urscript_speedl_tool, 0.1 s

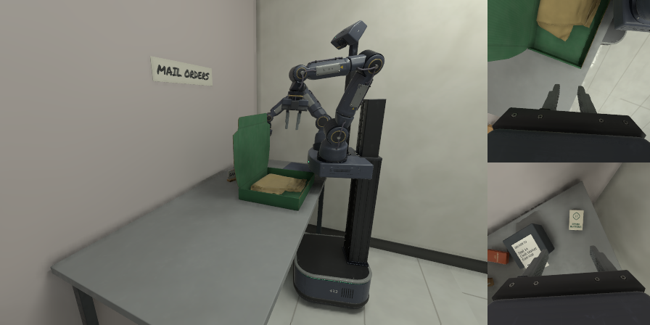R 156 346 1862, -20 97 16, 75 4 67, 83. L 215 118 1021, -9 100 2, 98 9 -20, 35. Base. Camera 520, -1 27 96, 100 2 0

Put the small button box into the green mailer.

speedl(in_tool([0.067, 0.042, 0.148, -0.08, 0.05, 0.12]), a=5) # right
rq_move(64) # right
speedl(in_tool([0.000, 0.000, 0.000, 0.00, 0.00, 0.00]), a=5) # left
rq_move(174) # left
set_base([0.000, 0.000, 0.00])
